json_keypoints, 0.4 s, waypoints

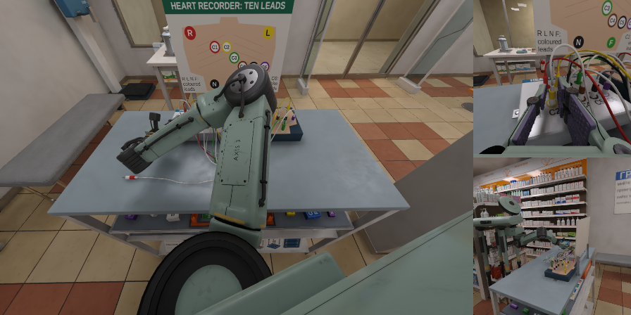R 797 -3 960, 80 -57 -16, -58 -82 2, 19. Base. Camera 228 -28 1343, 60 -23 -76, -36 -93 0
{"arm": {"points": [700.1, 65.4, 978.7, 807.8, 12.4, 959.5, 785.5, -19.2, 960.3]}, "base": [0.0, 0.0, 0.000]}

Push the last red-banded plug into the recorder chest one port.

{"arm": {"points": [650.0, 115.4, 1037.1, 762.2, 71.4, 1005.1, 719.3, 19.3, 998.4]}, "base": [-0.1, -0.1, 0.000]}
